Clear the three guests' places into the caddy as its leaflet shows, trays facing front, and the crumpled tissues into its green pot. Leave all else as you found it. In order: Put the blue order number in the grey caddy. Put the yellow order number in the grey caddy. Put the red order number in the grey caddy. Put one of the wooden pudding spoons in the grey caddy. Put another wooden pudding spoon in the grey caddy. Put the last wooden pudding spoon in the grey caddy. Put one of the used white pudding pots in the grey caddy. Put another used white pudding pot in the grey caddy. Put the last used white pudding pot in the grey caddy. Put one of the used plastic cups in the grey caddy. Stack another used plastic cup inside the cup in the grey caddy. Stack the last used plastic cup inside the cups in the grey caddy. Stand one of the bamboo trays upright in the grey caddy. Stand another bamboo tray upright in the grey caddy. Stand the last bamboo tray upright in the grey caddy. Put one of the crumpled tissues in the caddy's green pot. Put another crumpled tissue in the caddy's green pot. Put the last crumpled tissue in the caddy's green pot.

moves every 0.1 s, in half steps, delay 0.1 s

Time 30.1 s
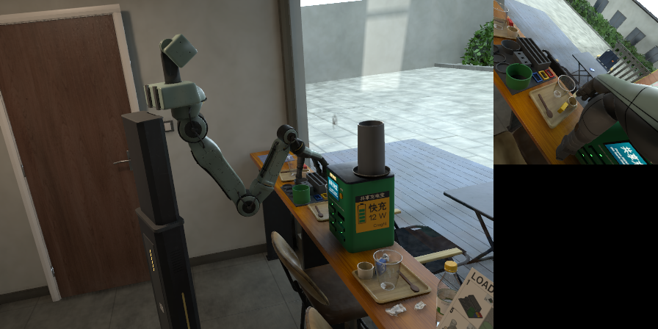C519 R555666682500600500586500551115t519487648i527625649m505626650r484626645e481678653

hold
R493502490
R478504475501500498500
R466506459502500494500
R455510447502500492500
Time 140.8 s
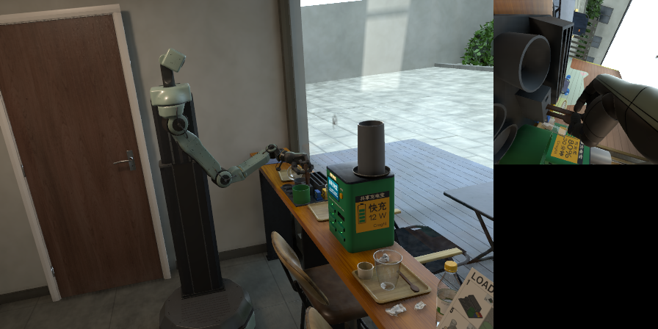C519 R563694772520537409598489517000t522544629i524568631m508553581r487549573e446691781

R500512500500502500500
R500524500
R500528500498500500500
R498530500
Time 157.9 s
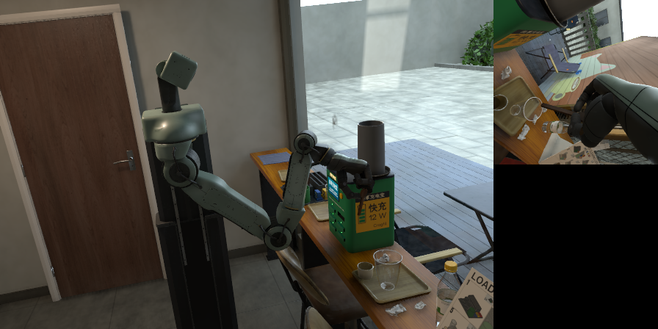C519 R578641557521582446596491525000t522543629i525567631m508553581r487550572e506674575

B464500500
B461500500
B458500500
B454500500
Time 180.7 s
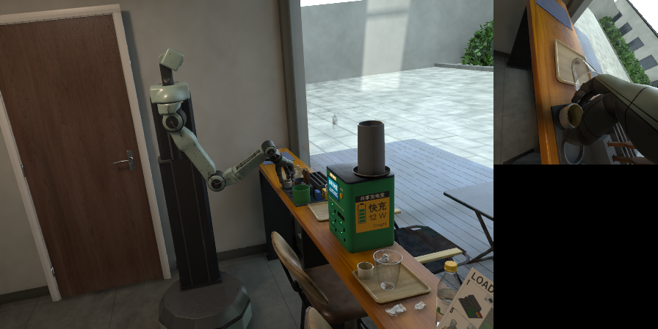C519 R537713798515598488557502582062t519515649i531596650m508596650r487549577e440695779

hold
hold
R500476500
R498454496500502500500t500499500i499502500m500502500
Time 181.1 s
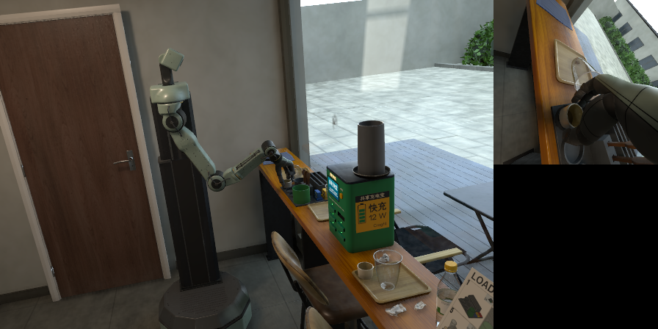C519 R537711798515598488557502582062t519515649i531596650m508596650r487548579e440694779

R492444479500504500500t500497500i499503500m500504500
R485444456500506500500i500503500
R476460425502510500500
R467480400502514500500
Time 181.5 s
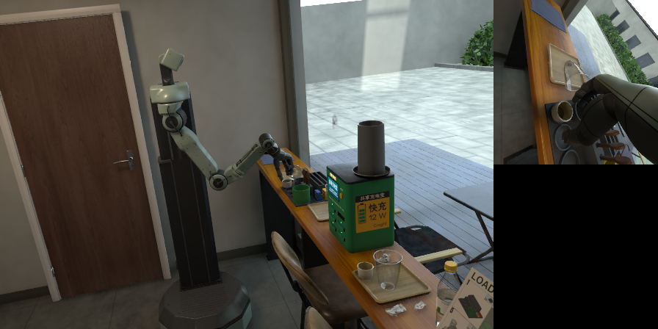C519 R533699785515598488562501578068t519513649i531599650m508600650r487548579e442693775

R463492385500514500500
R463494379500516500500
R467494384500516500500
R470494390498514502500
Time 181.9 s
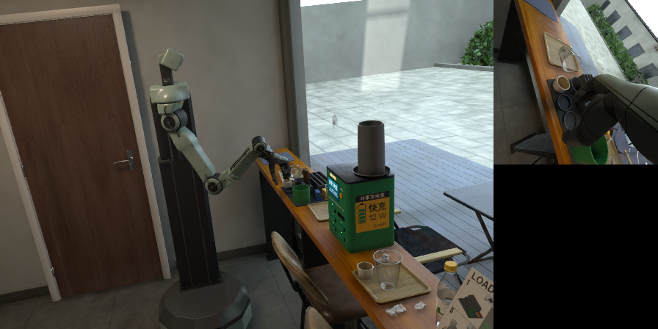C519 R526698762515598487570499572068t519512649i531599650m508600650r487548579e437695766

R475496403498512502500
R481498419500510500500
R485498436498508500500
R489498451498506502500
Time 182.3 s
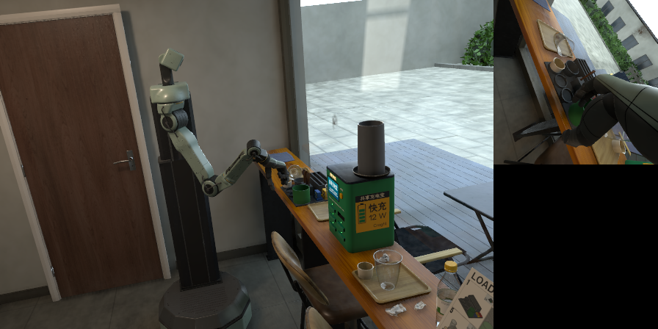C519 R521697743513598485575499566068t519512649i531599650m508600650r487548579e435694759

R493498473
R497500492500502500500
hold
hold
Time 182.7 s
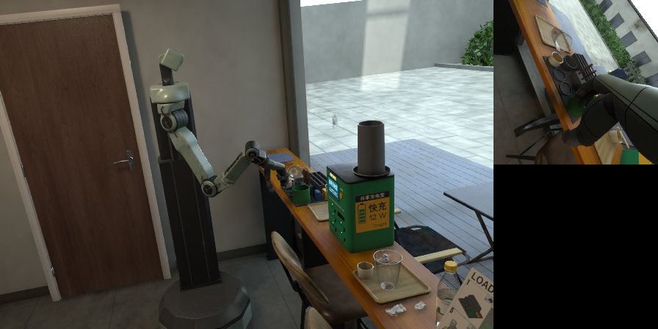C519 R521697740513598485576500565068t519512649i531599650m508600650r487548579e435694757

hold
B503500500
B510500500
B517500500
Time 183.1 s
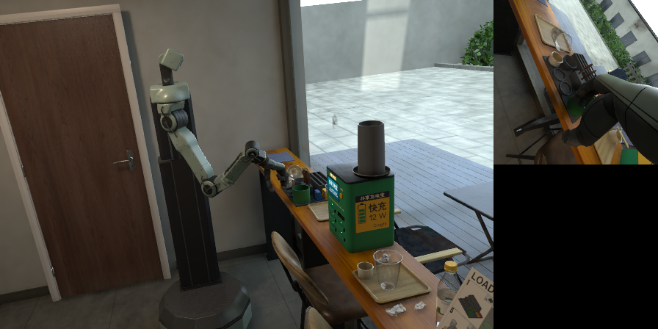C519 R521696738513598485576500565068t519512649i531599650m508600650r487548579e435694756

R501500494500500500500 B523500500
B529500500
B536500500
B541500500
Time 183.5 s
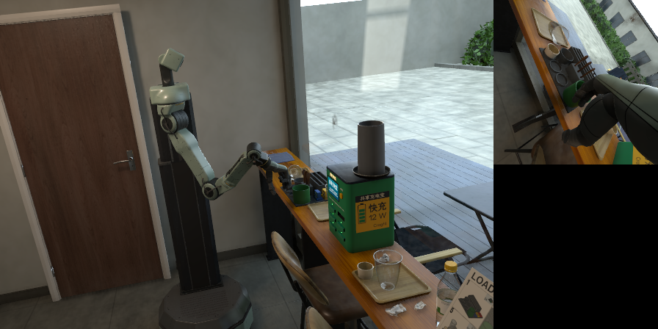C519 R524696724513598485576500565068t519512649i531599650m508600650r487548579e438694743

B546500500
B551500500
B555500500
B557500500
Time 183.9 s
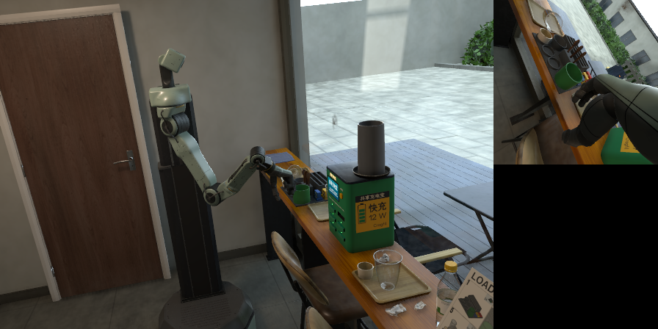C519 R528697701513598485576500565068t519512649i531599650m508600650r487548579e442694721

B560500500
B562500500
B562500500
B562500500
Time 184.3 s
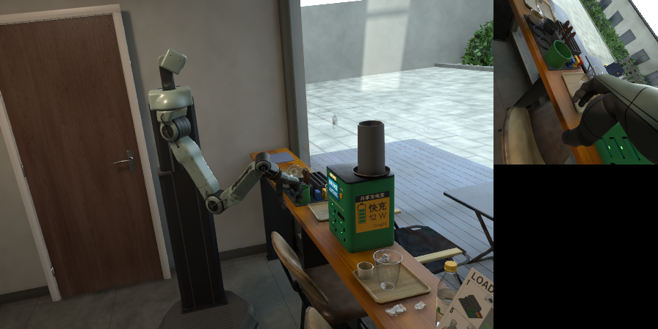C519 R533697674513598485576500565068t519512649i531599650m508600650r487548579e447694694

B562500500
R500500502 B561500500
B559500500
B556500500
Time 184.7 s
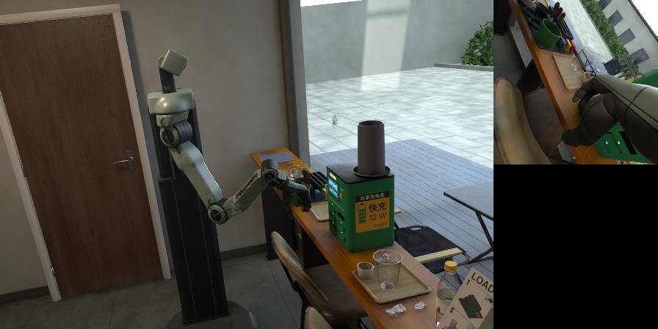C519 R538697650513598485576500565068t519512649i531599650m508600650r487548579e452694668

B552500500
B547500500
B543500499
B538500499
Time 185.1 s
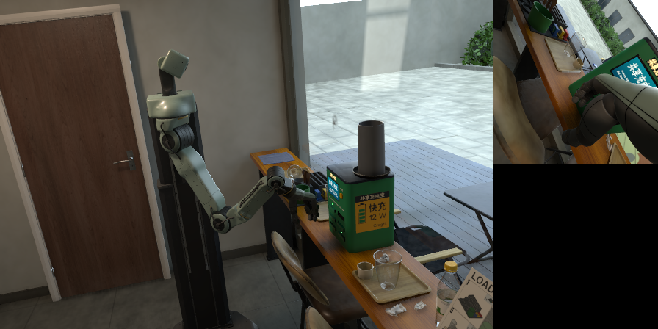C519 R542697627513598485576500565068t519512649i531599650m508600650r487548579e456694646

B532500500
B525500500
B519500500
B512500500
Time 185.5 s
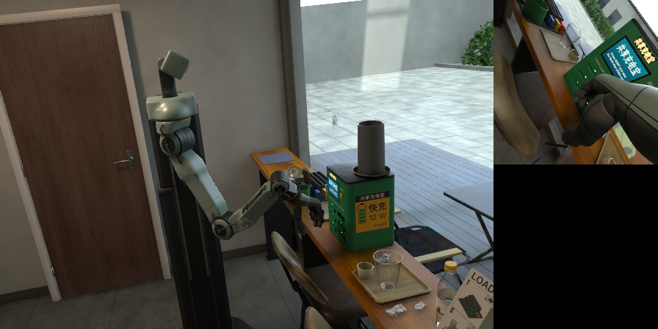C519 R544697617513598485576500565068t519512649i531599650m508600650r487548579e458694635

B505500500
hold
hold
R508498481500502500500
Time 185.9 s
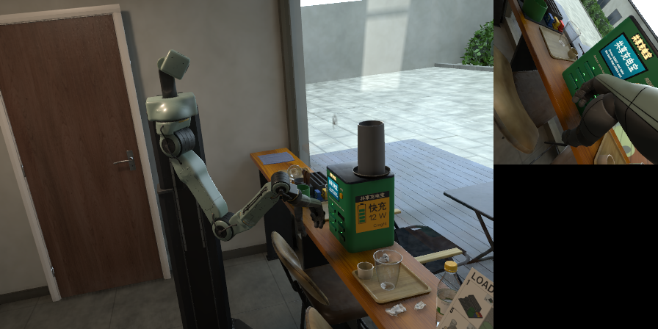C519 R544697616513598485576500565068t519512649i531599650m508600650r487548579e458694633

R521498458500506500500
R529500441500510500500
R534500429500510500500
R543498418498512500500
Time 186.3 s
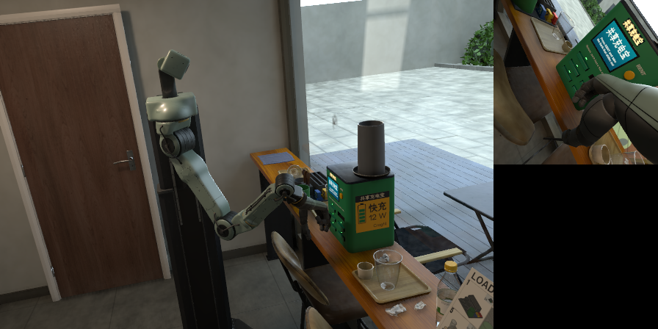C519 R551696602511598484581500559068t519512649i531599650m508600650r487548579e463690627

R552500409498514500500
R567502405498514498500
R577502404498514498500
R582502415498514498500
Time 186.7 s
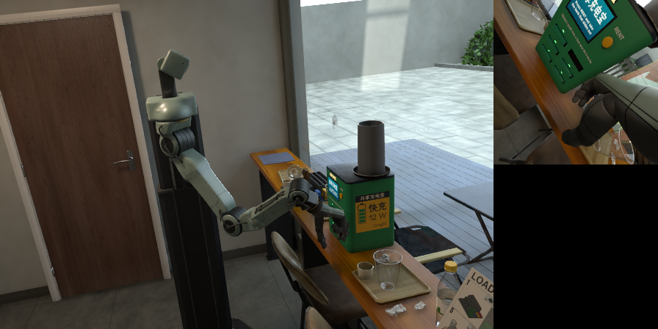C519 R564697583509598483586500551068t519512649i531599650m508600650r487548579e473679617

R581502426496514498500
R567512439496512498500
R554524452496510496500
R534534466
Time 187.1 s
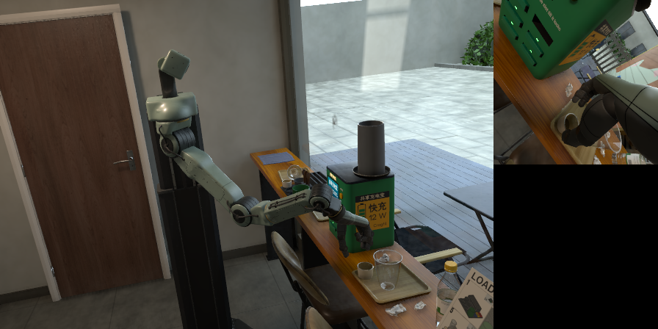C519 R579700569508598482590501543068t519512649i531599650m508600650r487548579e482667610

R516536480
R507524493
hold
hold
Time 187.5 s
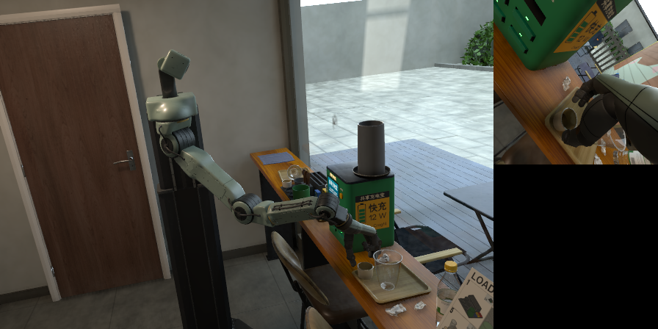C519 R582705567509598481590500543068t519512649i531599650m508600650r487548579e483665609

hold
R500512496
R503524494
R503528494
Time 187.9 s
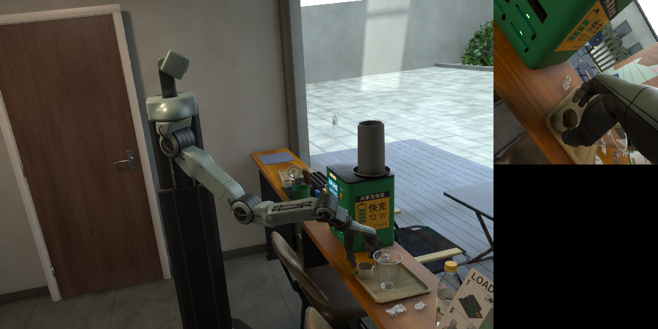C519 R582708566509598481590500543068t519512649i531599650m508600650r487548579e483665609

R503526494
R503522494
R502516496
R500508498500502500500
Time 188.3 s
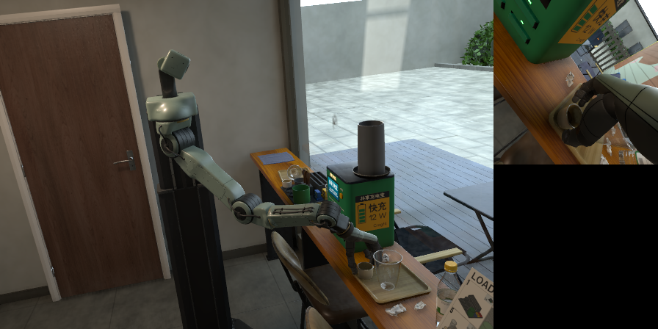C519 R583713565509598481591500543068t519512649i531599650m508600650r487548579e483665608

hold
hold
Rt500502500i500498500m500498500
Rt500506500i500495500m500495500
Rm500495500
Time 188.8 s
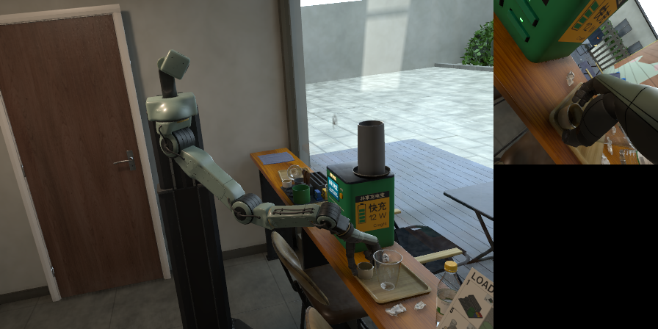C519 R583713565509598481591500542066t519513649i531598650m508599650r487548579e483665609

Ri500495500m500494500
Rt500504500i500495500m500494500
Ri500495500m500494500
Rt500504500i500495500m500494500
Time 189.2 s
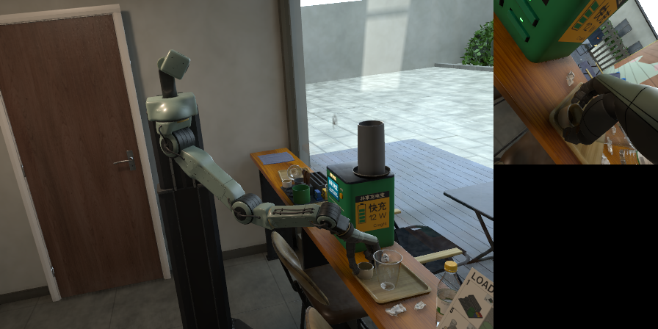C519 R583713565509598481591500542053t519519649i531592650m508591650r487548579e483665609

Rt500504500i500494500m500494500
Rt500499500i500494500m500500499
Rt500501500i500499500m500498499
Rt500506499i499499499m500497499r500500499
